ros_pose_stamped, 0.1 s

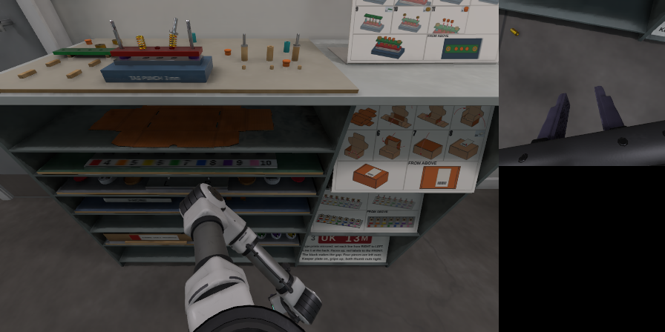R 486 -104 237, 36 17 -92, 41 -91 -1, 36. Base. Head 0 42. Camera 254 0 1056, 74 0 -67, 0 -100 0
pose: {position: {x: 0.4864, y: -0.1045, z: 0.2370}, orientation: {x: -0.957, y: -0.207, z: -0.198, w: 0.046}}
gripper: {position: 0.0358}
base: {forward: 0.0000, left: 0.0000, turn_left: 0.000}
head: {pan: -0.001, tilt: 0.734}

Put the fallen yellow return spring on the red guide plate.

pose: {position: {x: 0.5020, y: -0.0606, z: 0.2065}, orientation: {x: -0.930, y: -0.270, z: -0.237, w: 0.073}}
base: {forward: 0.0003, left: 0.0002, turn_left: 0.000}
head: {pan: -0.002, tilt: 0.736}
